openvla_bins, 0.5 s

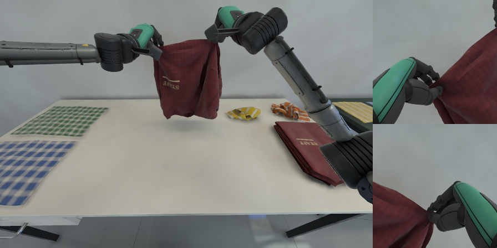R 101 -305 438, -16 -7 98, -12 -99 -9, 0, tips 16 39 123, 22 50 126, 3 45 125, -12 47 122, -28 49 109. L -105 -277 466, 22 -6 97, -15 98 10, 2, tips 20 -43 123, 25 -61 126, 3 -59 126, -13 -54 123, -28 -55 109. Base. Head 0 31. Camera 1284, 0 -77 -64

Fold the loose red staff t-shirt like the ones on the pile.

129 92 187 121 129 128 0 128 128 128 128 128 128 128 128 128 128 128 128 128 128 128 128 92 188 121 125 128 0 128 128 128 128 128 128 128 128 128 128 128 128 128 128 128 128 128 128 128 128
